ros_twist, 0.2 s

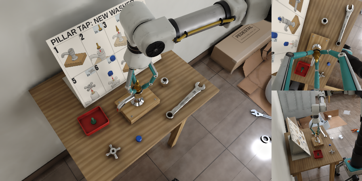R 523 -85 975, 0 0 -100, -99 15 0, 28, tips 0 -20 200, 18 10 200, -17 10 199. Base. Camera 177 175 1633, 43 -31 -85, -59 -81 0

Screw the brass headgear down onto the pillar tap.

twist: {linear: {x: -0.002, y: 0.002, z: 0.000}, angular: {x: 0.00, y: 0.00, z: 1.92}}
gripper: {position: 0.027}
thumb: {thumb_x: 0.000, thumb_y: 0.000, thumb_z: 0.000}
index: {index_x: 0.000, index_y: 0.000, index_z: 0.000}
middle: {middle_x: 0.000, middle_y: 0.000, middle_z: 0.000}
cmd_vel: {linear: {x: 0.000, y: 0.000}, angular: {z: 0.00}}
